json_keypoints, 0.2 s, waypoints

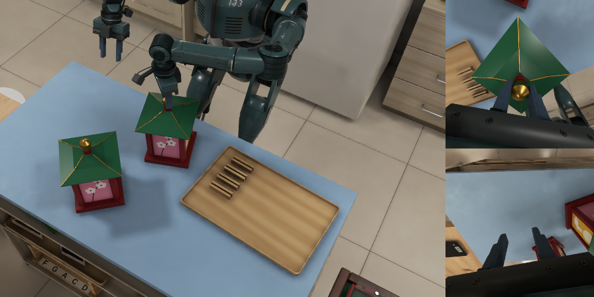R 386 -261 207, 33 9 -94, -25 97 0, 46. L 468 41 239, -1 1 -100, -60 -80 -1, 29. Base. Camera 1278 724 1355, -53 -31 -79, -54 84 3
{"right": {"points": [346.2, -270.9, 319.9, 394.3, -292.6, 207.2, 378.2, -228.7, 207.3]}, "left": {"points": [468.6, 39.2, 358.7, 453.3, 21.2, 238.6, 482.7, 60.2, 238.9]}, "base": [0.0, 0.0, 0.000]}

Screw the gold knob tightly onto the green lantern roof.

{"right": {"points": [346.1, -271.0, 319.9, 394.2, -292.7, 207.2, 378.1, -228.8, 207.3]}, "left": {"points": [468.9, 39.3, 357.8, 449.4, 32.2, 237.9, 486.6, 49.1, 237.8]}, "base": [-0.2, 0.2, 0.000]}
